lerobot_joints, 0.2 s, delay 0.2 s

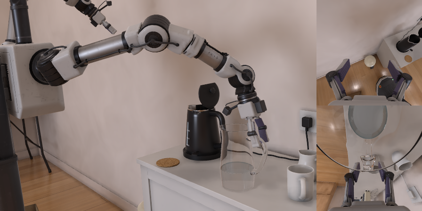R joints 120 50 59 -46 -45 60, 539 -744 977, 6 -28 -96, 98 22 -1, 50. L joints 170 9 105 24 -29 132, 599 230 1352, 61 -29 -73, -44 -90 0, 96. Torso joints 742. Camera -403 -1496 1361, 57 79 -20, 80 -60 -7
{"right_j1.pos": 120.2, "right_j2.pos": 50.3, "right_j3.pos": 59.3, "right_j4.pos": -46.5, "right_j5.pos": -44.8, "right_j6.pos": 60.2, "right_grip.pos": 53, "left_j1.pos": 170.1, "left_j2.pos": 8.6, "left_j3.pos": 104.7, "left_j4.pos": 24.2, "left_j5.pos": -29.3, "left_j6.pos": 132.1, "left_grip.pos": 100, "t1.pos": 741.8}

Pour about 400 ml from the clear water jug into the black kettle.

{"right_j1.pos": 118.7, "right_j2.pos": 50.1, "right_j3.pos": 58.5, "right_j4.pos": -45.3, "right_j5.pos": -43.8, "right_j6.pos": 59.5, "right_grip.pos": 53, "left_j1.pos": 170.1, "left_j2.pos": 8.6, "left_j3.pos": 104.7, "left_j4.pos": 24.2, "left_j5.pos": -29.3, "left_j6.pos": 132.1, "left_grip.pos": 100, "t1.pos": 741.8}
